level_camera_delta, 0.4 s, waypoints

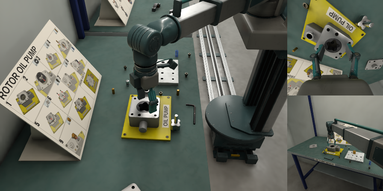R -8 534 559, 0 100 0, 49 0 -87, 64. Base. Camera 1477, -2 67 74, 100 3 0

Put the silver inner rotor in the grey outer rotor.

R590485451500500500468 B500500500
